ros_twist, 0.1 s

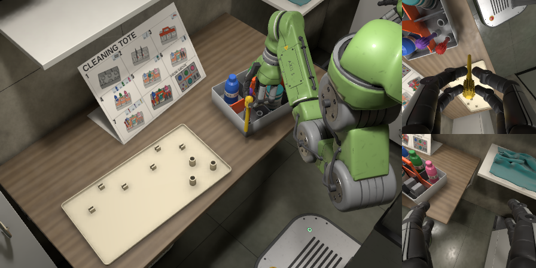R 326 -489 259, 73 15 -67, 36 -92 18, 126, tips 18 -74 147, 18 74 147, -18 74 147, -18 -74 147. L 394 54 234, 9 24 -97, -87 49 4, 6, tips 18 12 145, 18 -10 144, -18 -16 146, -18 17 146. Base. Camera -79 778 1204, 41 -43 -80, -73 -68 -1

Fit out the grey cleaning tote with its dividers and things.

right_twist: {linear: {x: 0.000, y: 0.000, z: 0.000}, angular: {x: 0.00, y: 0.00, z: 0.00}}
right_gripper: {position: 0.126}
right_thumb: {thumb_x: 0.000, thumb_y: 0.000, thumb_z: 0.000}
right_index: {index_x: 0.000, index_y: 0.000, index_z: 0.000}
right_middle: {middle_x: 0.000, middle_y: 0.000, middle_z: 0.000}
right_ring: {ring_x: 0.000, ring_y: 0.000, ring_z: 0.000}
left_twist: {linear: {x: -0.007, y: -0.122, z: 0.001}, angular: {x: -0.03, y: -0.01, z: -0.67}}
left_gripper: {position: 0.006}
left_thumb: {thumb_x: 0.000, thumb_y: 0.000, thumb_z: 0.000}
left_index: {index_x: 0.000, index_y: 0.000, index_z: 0.000}
left_middle: {middle_x: 0.000, middle_y: 0.000, middle_z: 0.000}
left_ring: {ring_x: 0.000, ring_y: 0.000, ring_z: 0.000}
cmd_vel: {linear: {x: 0.000, y: 0.000}, angular: {z: 0.00}}
